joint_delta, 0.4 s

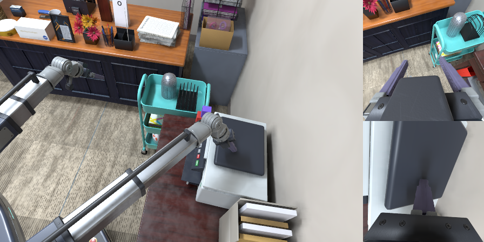R joints -6 184 204 155 65 -41, 942 -171 1024, 45 -34 -82, 66 -50 57, 0. L joints 32 56 93 0 -50 1, 643 547 1037, 54 35 -77, 54 -84 0, 80. Torso joints 731. Camera 430 -354 1867, 40 42 -82, 79 -61 8

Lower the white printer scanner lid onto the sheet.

R504503503519510490501
